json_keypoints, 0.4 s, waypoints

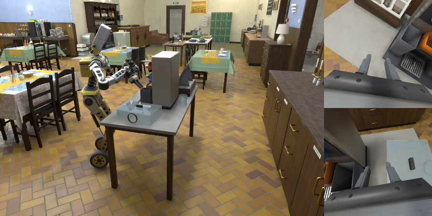R 466 -329 242, 65 -28 -70, -32 -95 8, 44. L 482 220 236, 64 -1 -77, -1 -100 0, 39. Base. Camera 425 -2385 856, 11 92 -38, 99 -12 0
{"right": {"points": [388.0, -296.1, 326.4, 476.7, -299.0, 239.5, 456.2, -359.9, 244.5]}, "left": {"points": [404.6, 220.2, 328.1, 481.3, 189.9, 236.0, 481.8, 249.2, 235.9]}, "base": [0.0, 0.0, 0.000]}

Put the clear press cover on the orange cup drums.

{"right": {"points": [415.9, -411.3, 325.0, 465.3, -397.0, 211.9, 438.1, -455.3, 210.9]}, "left": {"points": [404.6, 220.1, 328.4, 481.4, 189.8, 236.3, 481.8, 249.2, 236.2]}}
